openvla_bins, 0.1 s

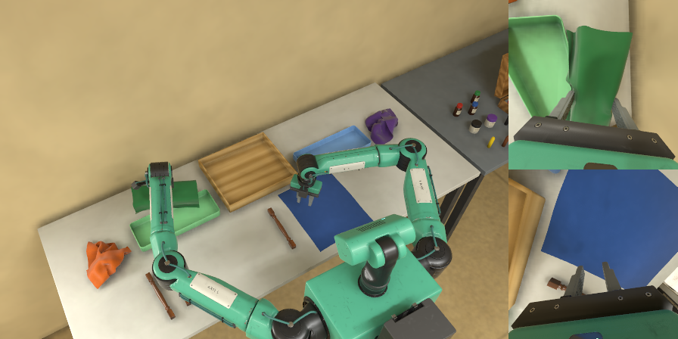R 198 123 1838, 3 64 77, 93 27 -26, 35. L -357 90 1824, -13 39 91, -15 -92 37, 71. Base. Camera 1566, -2 -64 -77

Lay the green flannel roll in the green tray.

128 128 128 128 128 128 81 124 126 132 136 122 118 143 128 128 128
